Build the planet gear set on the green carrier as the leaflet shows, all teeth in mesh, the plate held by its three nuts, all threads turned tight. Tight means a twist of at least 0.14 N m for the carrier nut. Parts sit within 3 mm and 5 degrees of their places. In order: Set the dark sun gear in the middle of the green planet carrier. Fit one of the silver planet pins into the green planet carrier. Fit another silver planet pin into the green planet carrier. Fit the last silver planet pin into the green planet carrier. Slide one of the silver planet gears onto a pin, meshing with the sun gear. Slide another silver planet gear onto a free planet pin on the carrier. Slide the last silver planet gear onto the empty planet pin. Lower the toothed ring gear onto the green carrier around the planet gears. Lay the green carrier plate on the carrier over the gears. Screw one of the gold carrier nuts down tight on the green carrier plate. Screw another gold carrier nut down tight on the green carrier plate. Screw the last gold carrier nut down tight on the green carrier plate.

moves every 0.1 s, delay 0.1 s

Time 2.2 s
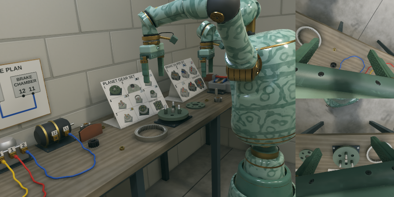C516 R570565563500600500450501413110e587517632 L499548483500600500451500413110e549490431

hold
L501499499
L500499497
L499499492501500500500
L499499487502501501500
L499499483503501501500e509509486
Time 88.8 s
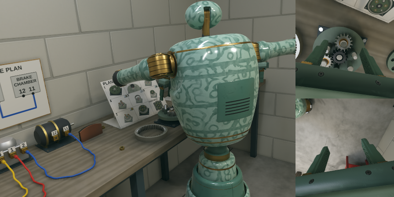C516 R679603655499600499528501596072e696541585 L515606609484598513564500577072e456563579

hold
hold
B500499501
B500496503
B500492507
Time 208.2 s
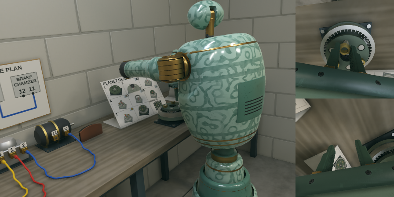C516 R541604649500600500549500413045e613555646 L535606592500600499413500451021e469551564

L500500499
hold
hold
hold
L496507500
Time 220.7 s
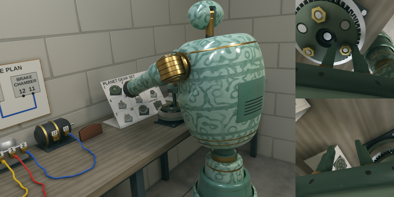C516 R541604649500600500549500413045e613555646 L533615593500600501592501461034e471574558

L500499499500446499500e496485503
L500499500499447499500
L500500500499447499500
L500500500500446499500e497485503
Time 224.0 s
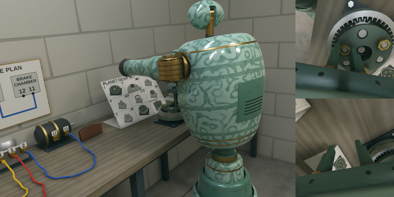C516 R541604649500600500549500413045e613555646 L533615593500600500422500562021e468548563

L500499500501554501500
L500499500501554501500
L500499500501555501500e499517496
L500499500502554501500
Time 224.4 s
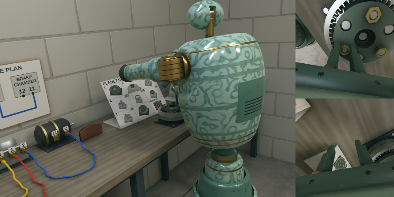C516 R541604649500600500549500413045e613555646 L533615592500600500492500600021e468555562

L500499500502554501500
L500499501501554500500e501517496
L500499501501554500500
L500499501502554501500
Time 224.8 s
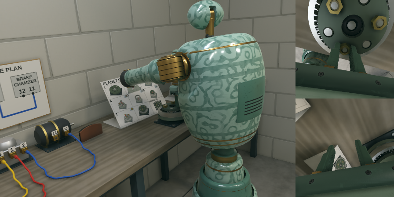C516 R541604649500600500549500413045e613555646 L533615592500600500567500574021e468562561

L500498501502554501500e503517495
L500498501501554500500
L500498501501554500500
L500498501501554500500e504517496
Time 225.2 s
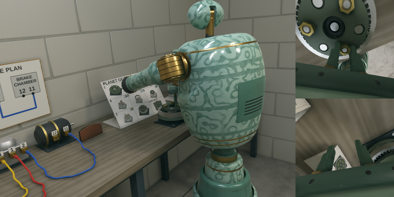C516 R541604649500600500549500413045e613555646 L533615592500600500600500502021e470569559

L500498501502554501500
L500498501502553501500
L500498501501554500500e507517495
L499498501501555500500
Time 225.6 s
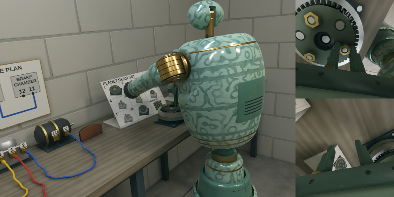C516 R541604649500600500549500413045e613555646 L533615592500600500571500430021e472576557

L499498501501555501500
L499498501502554501500e509516495
L499498501502550501500
L499498501501531501500
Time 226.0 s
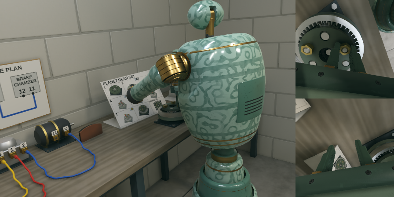C516 R541604649500600500549500413045e613555646 L533615592500600499497499400022e475583555

L499498501501511500500
hold
hold
L499498501501500500512
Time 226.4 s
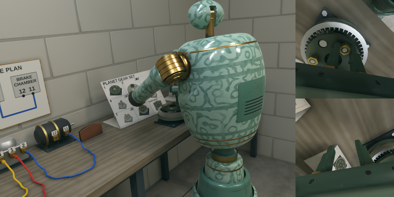C516 R541604649500600500549500413045e613555646 L533616592500600500469500405021e477585554

hold
hold
hold
L501500499500496500500
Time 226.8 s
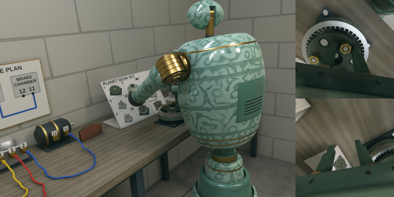C516 R541604649500600500549500413045e613555646 L533615593500600500469500405033e477585554

L501500499500478500500
L500500499500460500500e494490504
L500499499500451499500
L501499500500450499500
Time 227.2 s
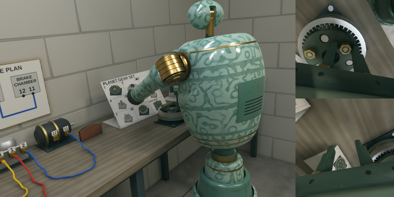C516 R541604649500600500549500413045e613555646 L533615593500600501500501400033e475583555

L501499500499449499500e493485504
L500500499499450499500
L500500499500449499500
L500499500500449499500
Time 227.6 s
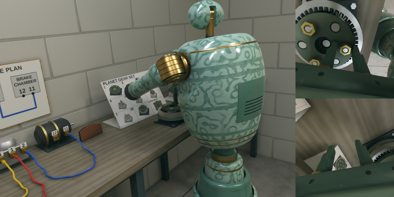C516 R541604649500600500549500413045e613555646 L533615593500600500569500427033e472576557

L501499500499450499500e495486503
L501499500499450499500
L501500499500450499500
L500500499500450499500e496487503
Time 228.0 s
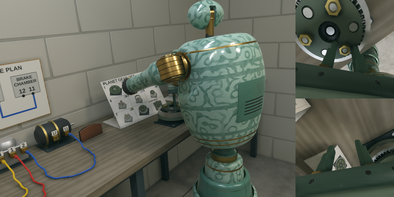C516 R541604649500600500549500413045e613555646 L533615593500600500600500495033e470569559

L500499499499449499500
L500499499499449500500
L500499500500450500500e498486503
L500499500500449499500
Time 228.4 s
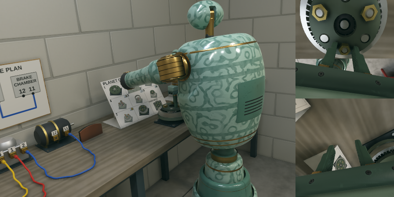C516 R541604649500600500549500413045e613555646 L533615593500600500576500565033e468563561

L500500499499450499500
L500500499499450499500
L501500499499449499500e500487503
L501499499499450499500
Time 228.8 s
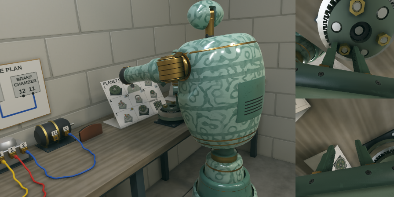C516 R541604649500600500549500413045e613555646 L533615593500600501510499600033e468556562

L500499500500449500500
L500499500500452500500
L501500499499471499500
L500500499499490499500
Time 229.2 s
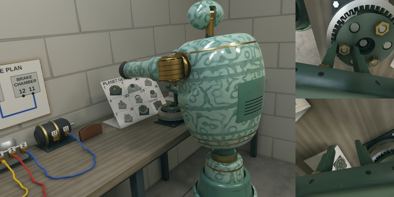C516 R541604649500600500549500413045e613555646 L533615593499600501440499580033e468550563

hold
hold
L501499499501500500466
Le501502500
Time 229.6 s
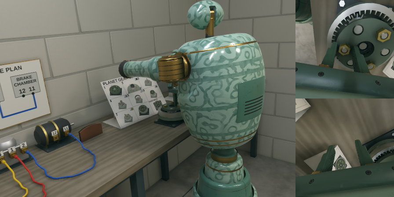C516 R541604649500600500549500413045e613555646 L533615593500600500433500574033e468549563

hold
hold
L500500500500504500500
L500500500500523501500
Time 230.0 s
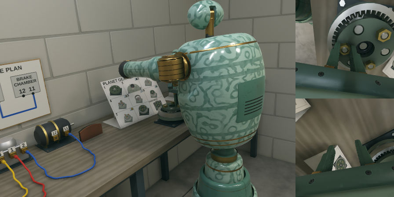C516 R541604649500600500549500413045e613555646 L533615592500600501432499574021e468550563

L500500500500543501500e500514498
L500499500501552501500
L500499500501553501500
L500499500501554501500e501517497
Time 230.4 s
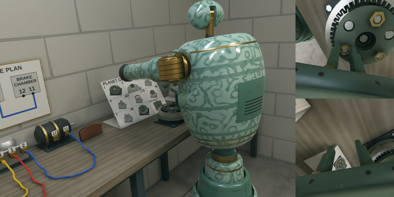C516 R541604649500600500549500413045e613555646 L533615592500600500480500598022e468554562

L500499500501554501500
L500499501502554501500
L500499501502554501500
L500499501502554501500e502518496
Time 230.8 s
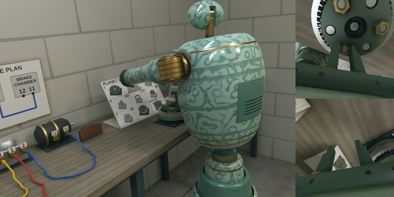C516 R541604649500600500549500413045e613555646 L533615592500600500557500582022e468561561

L500499501501555501500
L500499501501554500500
L500499501501554500500e504517495
L500499501502554500500
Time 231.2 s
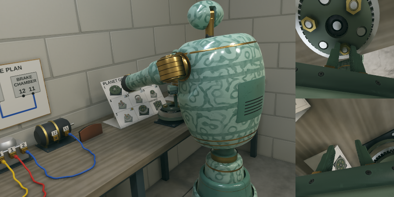C516 R541604649500600500549500413045e613555646 L533615592500600500599500516022e469568560

L500499501502554500500
L500499501502554501500e506518495
L500499501501551501500
L500499501501532501500
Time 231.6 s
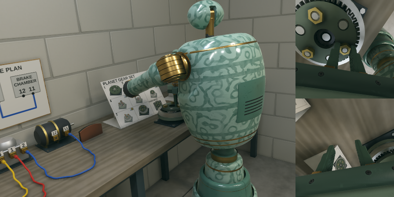C516 R541604649500600500549500413045e613555646 L533616592500600500579500439022e471575557

hold
L499499500501503500500
hold
hold
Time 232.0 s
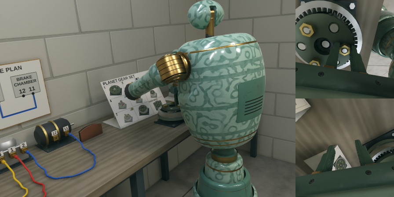C516 R541604649500600500549500413045e613555646 L534615592500600500559500419023e473577557

L499499500500500500523
hold
hold
hold
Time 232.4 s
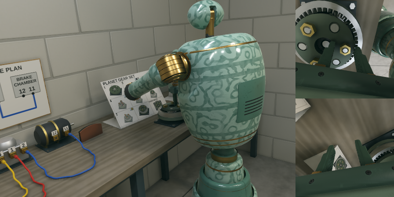C516 R541604649500600500549500413045e613555646 L533615593501600500559500419046e472577557

L500499499
L500492499
L499483498
L492476491
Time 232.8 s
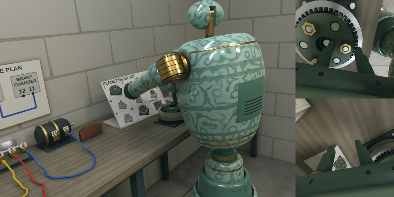C516 R541604649500600500549500413045e613555646 L533613592500600501559500419046e472576557

L483473482
L475470474
L470469470e469472478
L469469468499500501500e468472473
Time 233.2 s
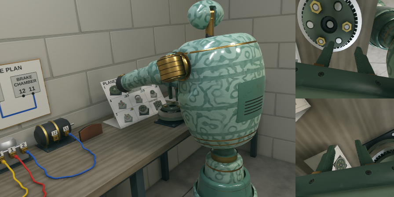C516 R541604649500600500549500413045e613555646 L525601585501600501559501419046e463565555

L470470469e472472471
L475475474
L482483481
L491491490
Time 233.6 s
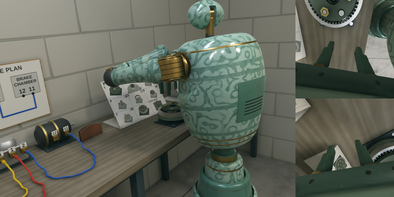C516 R541604649500600500549500413045e613555646 L513589573500600501559501419046e451554543

hold
hold
hold
hold
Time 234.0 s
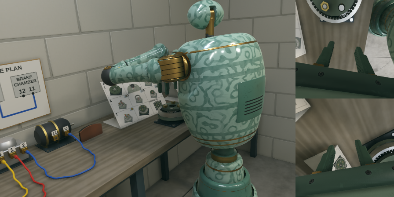C516 R541604649500600500549500413045e613555646 L512588572500600501559500419046e449552540

hold
hold
hold
hold
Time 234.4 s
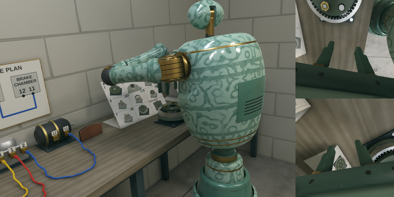C516 R541604649500600500549500413045e613555646 L512588572500600500559500419046e449552540

hold
hold
hold
hold
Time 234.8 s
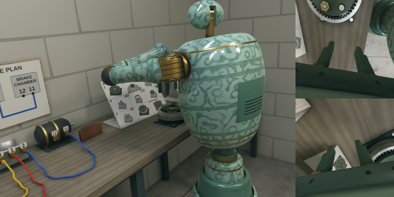C516 R541604649500600500549500413045e613555646 L512588572500600500559500419046e449552540

done
